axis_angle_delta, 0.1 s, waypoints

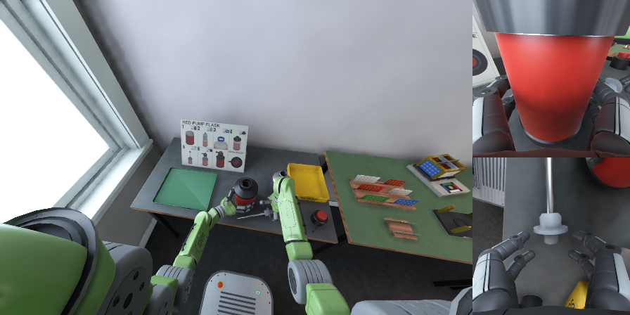R 476 -133 33, 0 -1 -100, 95 31 0, 65, tips 19 -41 147, 18 40 147, -18 37 146, -18 -37 146. L 526 30 57, 71 -69 -13, -70 -71 0, 103, tips 18 61 148, 18 -59 147, -18 -58 147, -18 60 147. Base. Camera 110 13 856, 65 11 -75, 16 -99 0

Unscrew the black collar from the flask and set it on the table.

right position: 0.0 0.0 3.9; rotation: -0.62 -0.47 0.63 0.2; gripper: 9.8; thumb: 0.0 -1.9 0.0; index: 0.0 2.0 0.0; middle: 0.0 2.1 0.0; ring: 0.0 -2.2 0.0
left position: 0.0 0.0 0.0; rotation: 0.11 -0.31 0.94 0.4; gripper: 8.8; thumb: 0.0 -3.9 -0.2; index: 0.0 6.2 -1.3; middle: 0.0 6.1 -1.1; ring: 0.0 -6.3 -1.1
base: 0.0 0.0 0.0
